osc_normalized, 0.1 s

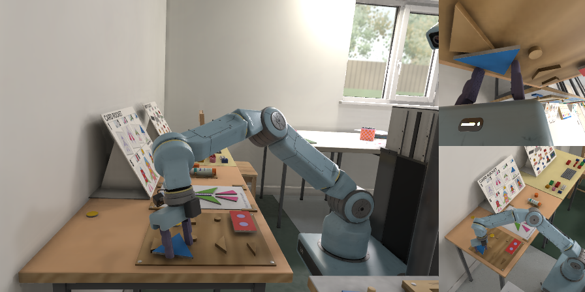R 591 290 19, -20 12 -97, -60 -80 2, 50. Base. Camera 571 870 349, -7 -98 -19, -100 6 6

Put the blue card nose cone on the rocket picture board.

[0.000, 0.000, 0.000, 0.000, 0.000, 0.000, -0.25, 0.000, 0.000, 0.000]
